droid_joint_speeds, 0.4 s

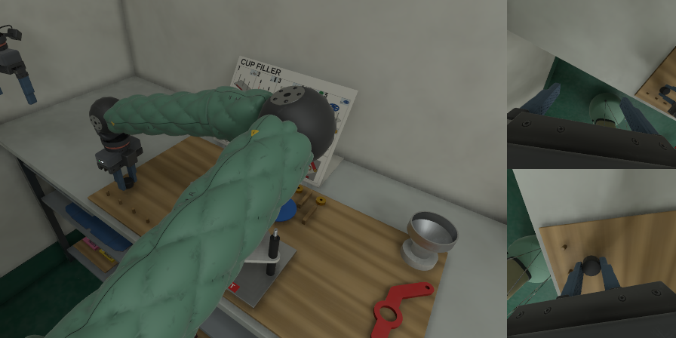R joints 105 19 -110 104 -79 72 0, 703 85 44, 0 0 -100, 99 -17 0, 31. L joints 114 64 -101 107 103 -97 43, 714 405 237, 0 0 -100, 0 -100 0, 110. Torso joints 526. Base. Camera 167 -450 647, 75 24 -62, 33 -94 4

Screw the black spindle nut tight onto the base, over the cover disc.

[0.16, 0.34, 0.15, 0.24, 0.12, 0.22, -1.23, 0.81, 0.00, 0.00, 0.00, 0.00, 0.00, 0.00, 0.00, 0.00, 0.001, 0.000, 0.000, -0.002]
